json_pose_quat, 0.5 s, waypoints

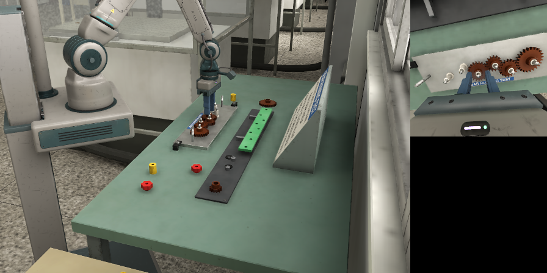R 474 -16 54, 0 0 -100, -72 -70 0, 31. Base. Camera -75 -1343 632, 34 84 -43, 93 -37 0
{"arm": {"position": [0.474, -0.016, 0.054], "rotation": [0.002, 0.921, -0.389, -0.002], "gripper": 0.031}, "base": [0.000, 0.000, 0.000]}

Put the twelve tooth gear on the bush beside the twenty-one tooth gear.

{"arm": {"position": [0.443, -0.099, 0.090], "rotation": [0.002, 0.923, -0.384, -0.001], "gripper": 0.041}}
